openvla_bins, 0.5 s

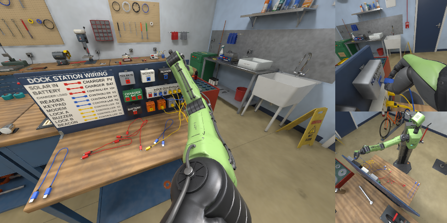R 110 -244 775, -12 23 96, 98 -15 16, 4, tips 18 33 125, 19 58 126, 7 45 62, -10 43 56. Base. Head -60 36. Camera 582, 0 -81 -58

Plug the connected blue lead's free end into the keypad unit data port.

127 127 129 128 128 128 0 130 137 122 131 119 122 128 128 128 128 128 128 128 128 128 128 128
